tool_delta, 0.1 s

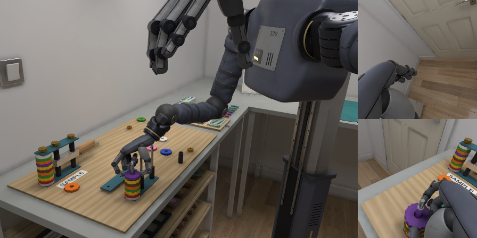R -121 491 800, 4 88 -47, -100 0 -9, 27, tips 17 18 107, 16 76 107, 6 45 63, -10 43 56, -22 42 51. L 33 61 379, 0 100 0, 96 0 29, 96, tips 15 12 123, 21 -106 124, 4 -106 125, -13 -107 122, -28 -104 102. Camera 1423, 1 35 94, 100 -4 0

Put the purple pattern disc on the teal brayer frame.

R500500500500500500501t499498501i500502500m500500500r500500500l500500500 L500500500
